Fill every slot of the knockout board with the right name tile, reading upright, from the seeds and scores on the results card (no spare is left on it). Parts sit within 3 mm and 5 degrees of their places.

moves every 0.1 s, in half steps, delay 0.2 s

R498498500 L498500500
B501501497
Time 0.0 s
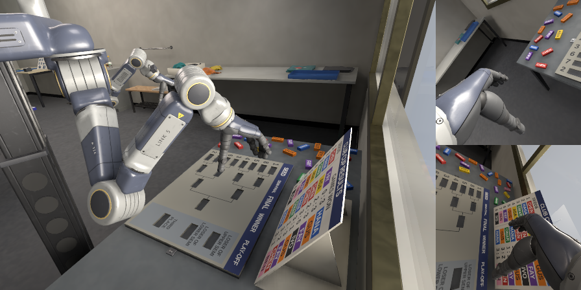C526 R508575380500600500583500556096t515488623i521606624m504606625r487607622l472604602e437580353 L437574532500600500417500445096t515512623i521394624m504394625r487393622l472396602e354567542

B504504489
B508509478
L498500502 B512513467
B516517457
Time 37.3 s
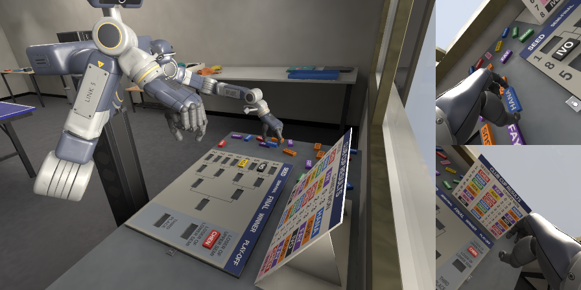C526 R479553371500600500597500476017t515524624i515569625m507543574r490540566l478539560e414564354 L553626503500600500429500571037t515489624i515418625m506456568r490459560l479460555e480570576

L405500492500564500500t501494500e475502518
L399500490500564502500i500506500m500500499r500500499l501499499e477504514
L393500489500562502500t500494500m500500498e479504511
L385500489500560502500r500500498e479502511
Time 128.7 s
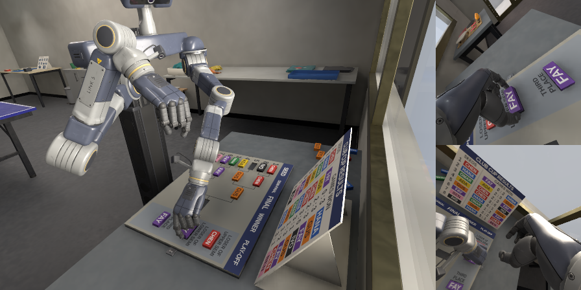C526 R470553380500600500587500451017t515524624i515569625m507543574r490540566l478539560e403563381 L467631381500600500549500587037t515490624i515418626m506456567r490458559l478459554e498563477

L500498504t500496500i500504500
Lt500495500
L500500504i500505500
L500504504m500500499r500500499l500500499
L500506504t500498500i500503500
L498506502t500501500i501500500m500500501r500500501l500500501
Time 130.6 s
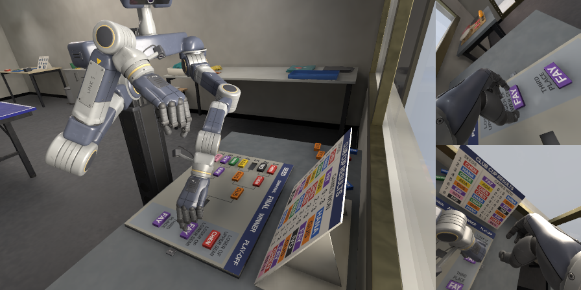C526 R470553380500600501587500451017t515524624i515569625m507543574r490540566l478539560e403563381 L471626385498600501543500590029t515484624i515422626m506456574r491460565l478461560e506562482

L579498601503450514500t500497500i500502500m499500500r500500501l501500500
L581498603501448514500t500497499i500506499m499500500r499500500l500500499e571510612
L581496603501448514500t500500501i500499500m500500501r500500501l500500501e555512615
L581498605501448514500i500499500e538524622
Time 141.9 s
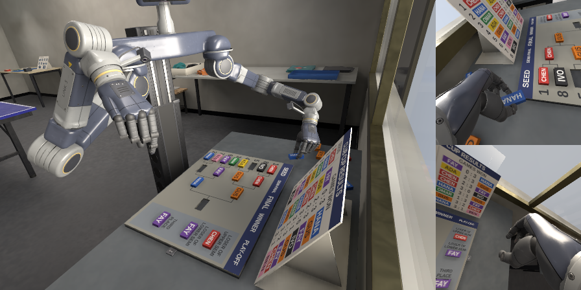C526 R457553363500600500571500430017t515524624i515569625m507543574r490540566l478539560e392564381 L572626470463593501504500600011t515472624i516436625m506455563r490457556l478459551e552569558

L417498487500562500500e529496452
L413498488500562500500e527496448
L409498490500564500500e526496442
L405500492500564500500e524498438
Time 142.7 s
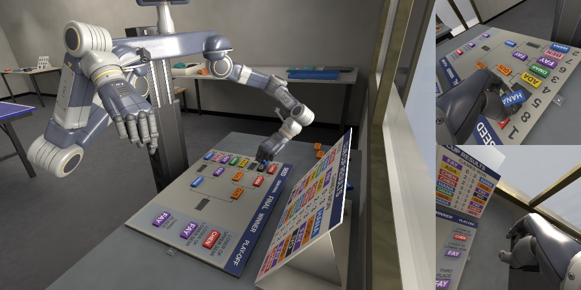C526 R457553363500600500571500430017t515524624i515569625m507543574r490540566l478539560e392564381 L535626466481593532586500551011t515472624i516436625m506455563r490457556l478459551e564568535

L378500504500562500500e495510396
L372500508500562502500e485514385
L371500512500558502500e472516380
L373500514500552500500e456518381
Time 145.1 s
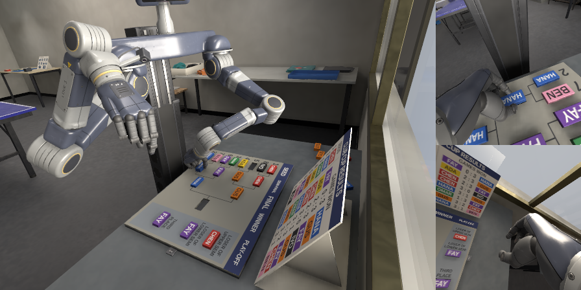C526 R457553363500600500571500430017t515524624i515569625m507543574r490540566l478539560e392564381 L471632471518592534588500453012t516472624i515435626m506455563r490457556l478459551e547577479

Li500497500
hold
Lt500502500
hold
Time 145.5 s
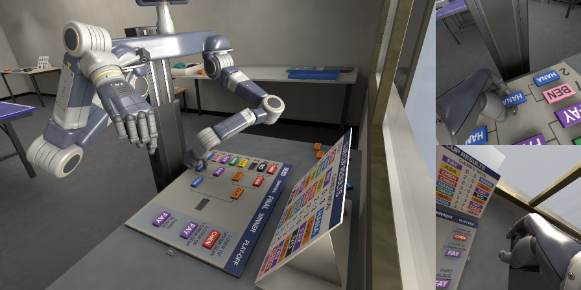C526 R457553363500600500571500430017t515524624i515569625m507543574r490540566l478539560e392564381 L471633471518592534588500453015t516474624i516433626m506455563r490457556l478459551e546577479

Li501499500
L502500504
hold
Li500501500
Lt501501500
hold
L500498502
L500486502t499500500i499499500m500501504r500501504l500500502
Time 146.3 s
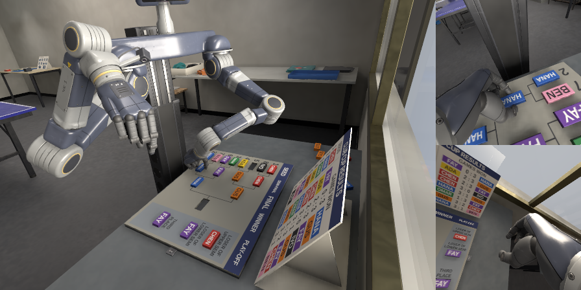C526 R457553363500600500571500430017t515524624i515569625m507543574r490540566l478539560e392564381 L471633471518592534588500453017t516476624i517431626m506455563r490457556l478459551e547577479

L502472502t499504500i499495500m500501506l500501503
L520468497496494502500t499512500i499486500m500500506r500502507
L541472489494488502500t499517500i499482500m500500506r500501504l501502505e538480532
L567484484492482503500t500514500i500486500m500500505r500500504l501500503e550478555
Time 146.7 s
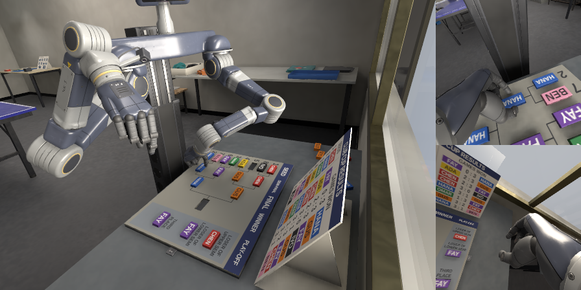C526 R457553363500600500571500430017t515524624i515569625m507543574r490540566l478539560e392563381 L472629471518593533588500453021t516479624i516428626m506456568r490458559l478459553e547576479

L587496480490476505500r500500502l500500503e553482579
L605498485488470505500t500503500m500500502r500500502l500500502
L616498491486466503500r500500502
L620500500486464501500r500500502
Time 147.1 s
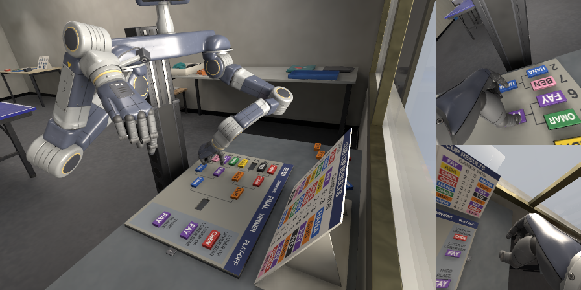C526 R457553363500600501571500430017t515524624i515569625m507543574r490540566l478539560e392563381 L488626466509595529595501468045t515494624i515412626m506456573r490459564l478460558e557572491

L621500510486464501500l501500501e520482621
L620500520486464501500e508480620
L618500526488462499500l500501501e495484615
L614500535490462497500e483488605
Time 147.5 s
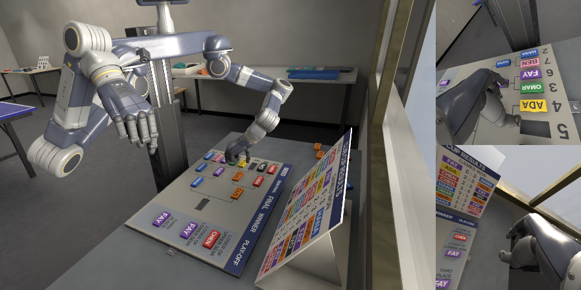C526 R457553363500600500571500430017t515524624i515569625m507543574r490540566l478539560e392564382 L511626465501598521600500492046t515495624i515412626m506456574r490459566l479460559e565569519

L613498541490462497500e476488596
L609498547490462497500e471488586
L608500551492462497500e471490574
L608500553494464496500e472492560
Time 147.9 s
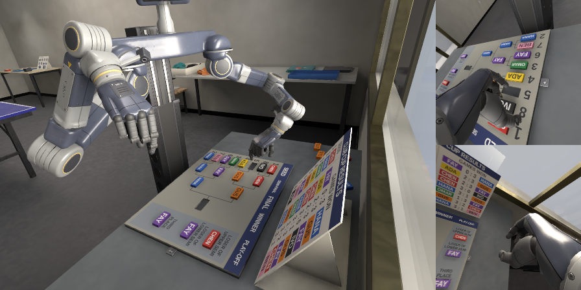C526 R457553363500600500571500430017t515524624i515569625m507543574r490540566l478539560e392564382 L539626473497599511597500525046t515495624i515412626m506456574r490459566l478461560e562566543

L606500555494464496500e473494548
L604498555494462496500e476492540
L602498558496462496500e482492529
L604500557498464496500e489494517
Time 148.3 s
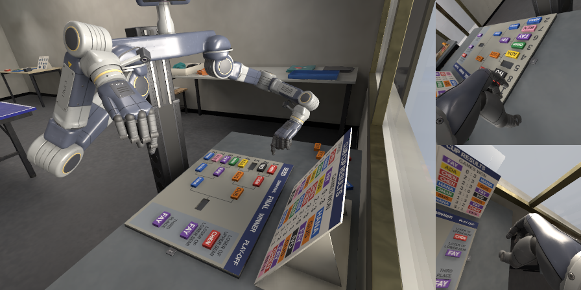C526 R457553363500600500571500430017t515524624i515569625m507543574r490540566l478539560e392564381 L564626485497600504586501551046t515495624i515412626m506456574r490459566l478461560e555564558

L606500555498464496500e498494506
L606500551498464496500e506492498
L603502549500464496500e511492489
L593508540500468496500e519494479
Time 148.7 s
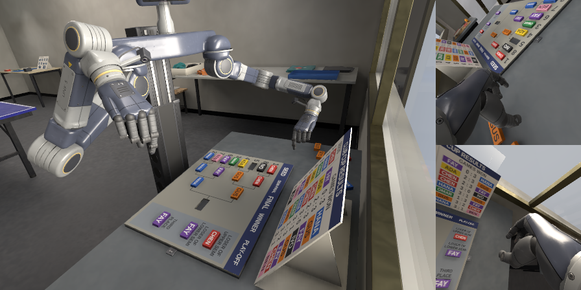C526 R457553363500600500571500430017t515524624i515569625m507543574r490540566l478539560e392564382 L587626497498600501568501574046t515495624i515412626m506456574r490459566l478461560e553563562

L578512531500472498500e520498473
L558514522500480498500e518500475
L537514514500488498500
L518508507502494498500
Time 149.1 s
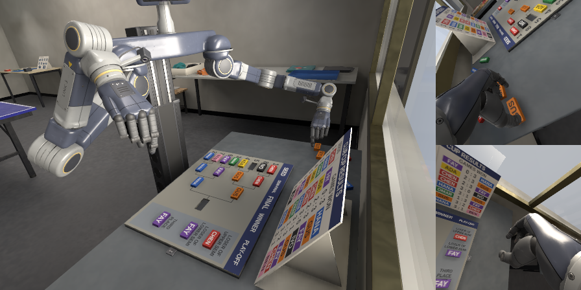C526 R457553363500600500571500430017t515524624i515569625m507543574r490540566l478539560e392564382 L607628505499600500548501587046t515495624i515412626m506456574r490459566l478461560e556562558

hold
hold
hold
hold
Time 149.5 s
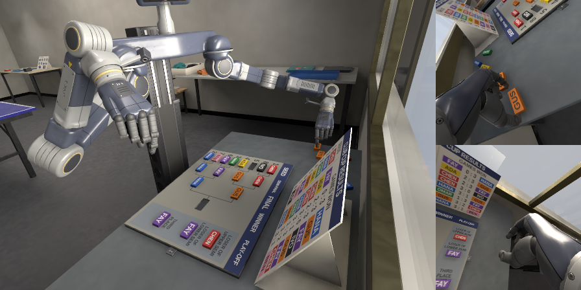C526 R457553363500600500571500430017t515524624i515569625m507543574r490540566l478539560e392564381 L611630506500600500545500589046t515495624i515412626m506456574r490459566l478461560e558562555

hold
L498498498
L496498498
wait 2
L498498500
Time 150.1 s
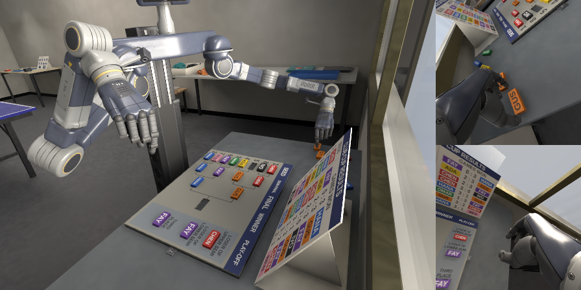C526 R457553363500600500571500430017t515524624i515569625m507543574r490540566l478539560e392564381 L611630506500600500545500589046t515495624i515412626m506456574r490459566l478461560e558562556

hold
L498506500
L500522500
L500528498498498500500t500497500i500501500
L498520498t500492500i500506500m500500499r500500498l501499499
L498510500t500495500i500504500m500500501r500501500l501500500
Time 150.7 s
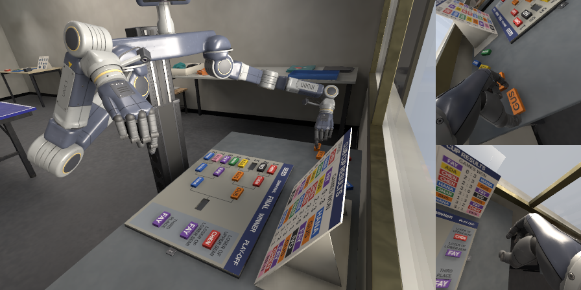C526 R457553363500600500571500430017t515524624i515569625m507543574r490540566l478539560e392564381 L611632506500600500545500589046t515495624i515412626m506456574r490459566l478461560e558563555

Lt500497500i500504500m500500501
Lt500497500i500503500
Lt500491500i500508500m500500497r500499498l500500498
Lt501485499i501513499r500500497
